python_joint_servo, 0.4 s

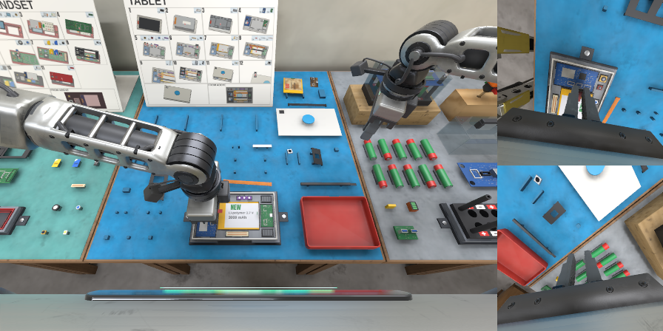R joints 87 55 -104 94 -93 74 -23, 461 -289 112, 0 0 -100, 89 -46 0, 18. L joints 74 31 -109 122 63 -75 8, 286 82 46, 0 0 -100, 100 0 0, 8. Torso joints 463. Base. Head 0 58. Camera 109 0 519, 53 0 -85, 0 -100 0
right.servo_j([1.520, 0.955, -1.810, 1.647, -1.618, 1.293, -0.394])
right.gripper.move(0.018)
left.servo_j([1.297, 0.536, -1.906, 2.136, 1.100, -1.315, 0.132])
left.gripper.move(0.008)
torso.move(0.463)
base.move(0.000, 0.000, 0.000)
head.move(0.000, 1.013)

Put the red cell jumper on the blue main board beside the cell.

left.servo_j([1.290, 0.535, -1.911, 2.132, 1.093, -1.310, 0.131])
left.gripper.move(0.005)
head.move(0.000, 1.011)
